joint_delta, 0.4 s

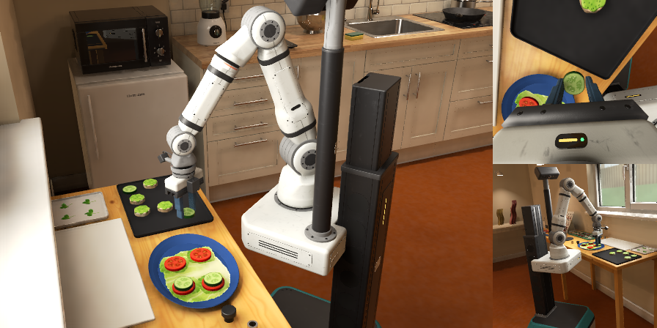R joints -51 13 133 -1 34 57, 292 281 72, 0 -1 -100, -10 -100 1, 41. Torso joints 392. Base. Camera -535 1289 870, 47 -76 -45, -85 -52 -1

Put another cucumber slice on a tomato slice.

R374553410505541567498 B500500500
